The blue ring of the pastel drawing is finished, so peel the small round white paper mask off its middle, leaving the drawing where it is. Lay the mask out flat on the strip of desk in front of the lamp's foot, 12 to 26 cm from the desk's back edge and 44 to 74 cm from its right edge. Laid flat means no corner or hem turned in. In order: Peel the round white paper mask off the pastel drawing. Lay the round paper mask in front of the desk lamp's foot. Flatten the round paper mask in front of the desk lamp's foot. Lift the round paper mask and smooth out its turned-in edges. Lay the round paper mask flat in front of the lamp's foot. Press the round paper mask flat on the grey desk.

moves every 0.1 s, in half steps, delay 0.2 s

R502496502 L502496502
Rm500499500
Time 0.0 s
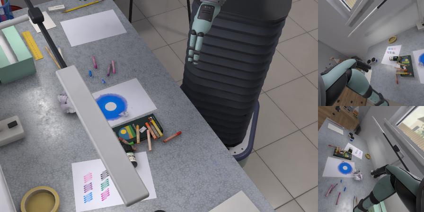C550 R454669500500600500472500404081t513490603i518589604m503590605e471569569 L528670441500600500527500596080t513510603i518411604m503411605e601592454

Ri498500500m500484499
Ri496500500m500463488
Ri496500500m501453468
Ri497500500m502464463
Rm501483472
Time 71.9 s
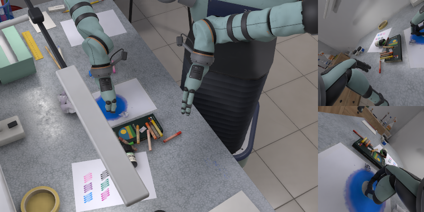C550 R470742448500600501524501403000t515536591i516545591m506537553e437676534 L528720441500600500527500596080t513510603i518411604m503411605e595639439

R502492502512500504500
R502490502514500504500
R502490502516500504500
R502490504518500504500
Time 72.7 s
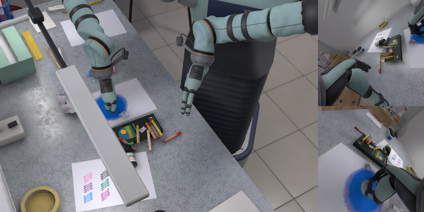C550 R470740449495598521523521405000t515536591i516545591m505538553e436679528 L528720441500600500527500596080t513510603i518411604m503411605e595639439

hold
hold
hold
R502494502504500502500
R502490504510498502500
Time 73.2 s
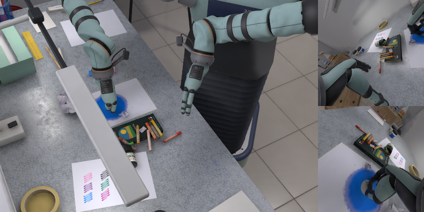C550 R470740449494597524523524406000t515536591i516545591m505538553e436680527 L528720441500600500528500596080t513510603i518411604m503411605e595639439

R502488506514498502500
R500488506518500504500
R500486502520500506500
R502486500520500506500
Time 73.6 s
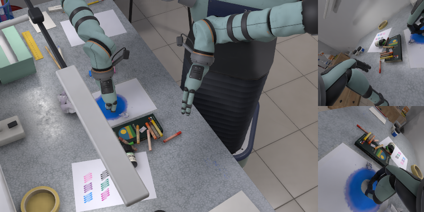C550 R469739450492595532523533408000t515536591i516545591m505538553e437681523 L528720441500600500527500596080t513510603i518411604m503411605e595639439

R504488500520500506500
R504490498518500504500
R504492496510500502500
R504492494
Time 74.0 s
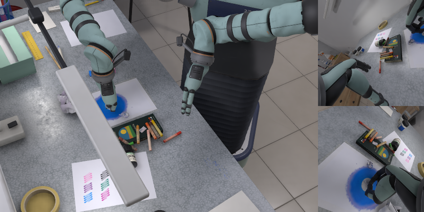C550 R469737450489588546522547415000t515536591i516545591m505538553e438682516 L528720441500600500527500596080t513510603i518411604m503411605e595639439

R504488494
R504488492
R506486488
R504486490
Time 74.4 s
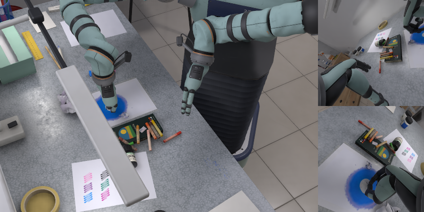C550 R470735449488587548521550416000t515536591i516545591m505538553e438682514 L528720441500600500527500596080t513510603i518411604m503411605e595639439

R504490494
R504492498
hold
hold
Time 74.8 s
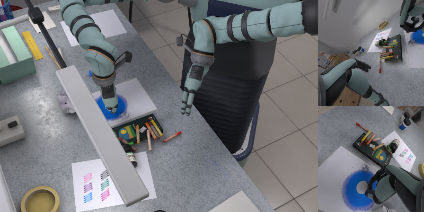C550 R470734447488587548521550416000t515536591i516545591m505538553e438682512 L528720441500600500527500596080t513510603i518411604m503411605e595639439

hold
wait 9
R486488490500502502500
R468480473
R453478459500504500500
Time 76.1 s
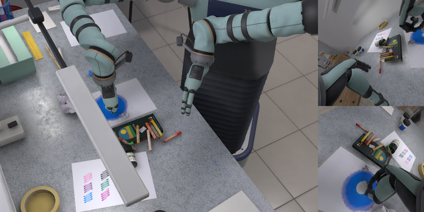C550 R469733446488587548520550416000t515536591i516545591m505538553e439682511 L528720441500600500527500596080t513510603i518411604m503411605e595639439

R441480449500506502500
R433490443500506502500
R429498439498506502500
R433502441498506502500
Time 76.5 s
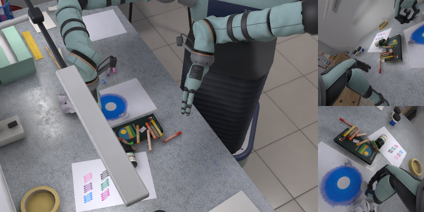C550 R456730435490586549517550415000t515536591i516545591m505538553e441684504 L528720441500600500527500596080t513510603i518411604m503411605e595639439

R441506449498506502500
R459514463
R472518474498502504500
R484520482
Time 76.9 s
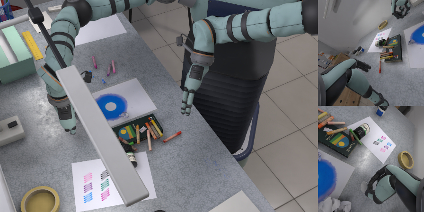C550 R443732423493587550514550415000t514536591i516545591m505538553e445687494 L528720441500600500527500596080t513510603i518411604m503411605e595639439

R492522488
R498522492
R500518496
R502510500t504519486
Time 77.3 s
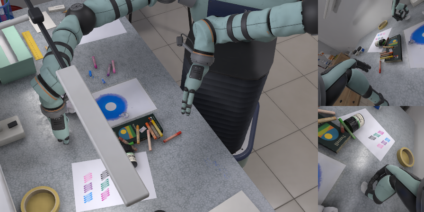C550 R440738420492587549513550414000t514536591i516545591m505538553e448690490 L528720441500600500527500596080t513510603i518411604m503411605e595639439

R504500500500500500500
hold
R502496502
hold
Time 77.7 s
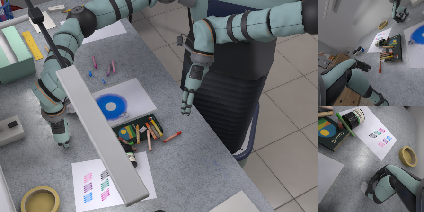C550 R440739419492586550513550415000t514536591i516545591m505538553e448691490 L528720441500600500527500596080t513510603i518411604m503411605e595639439

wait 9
Rt503513490i503488492m500500502
R504494502t501500496i501499497m500499506
Rt500490499i499508500
Rt500488500i499510501
Rt500488502i498510502m500500502
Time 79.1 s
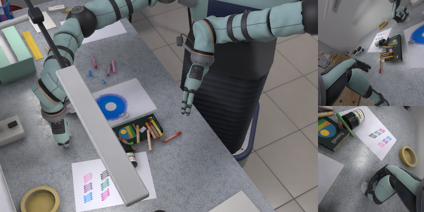C550 R440739419492587549513550414000t515534589i516546590m506537558e448691490 L528720441500600500527500596080t513510603i518411604m503411605e595639439

Rt500494501i499504501m500500504
Rt500498500
hold
R502494500
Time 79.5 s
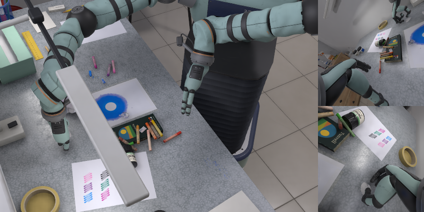C550 R440739419492587549513550414010t515524591i514555592m506536562e448691490 L528720441500600500527500596080t513510603i518411604m503411605e595639439

hold
R502494500
R502494500
R504492500
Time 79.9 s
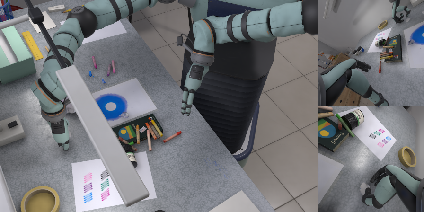C550 R440739419492587549513550414009t514524590i514555592m506537562e449691489 L528720441500600500527500596080t513510603i518411604m503411605e595639439

R504492500
R502490500
R502486502498500500500
R504482504488500498500
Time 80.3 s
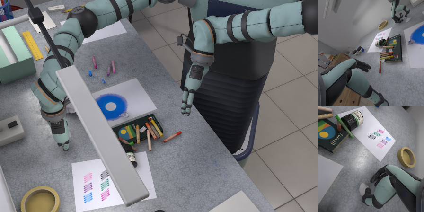C550 R440738418492587549513550414009t514524590i514555592m506537562e449690489 L528720441500600500527500596080t513510603i518411604m503411605e595639439

R502480506476500496500
R502484510468500493500
R500488514464500493500
R500494518466500493500
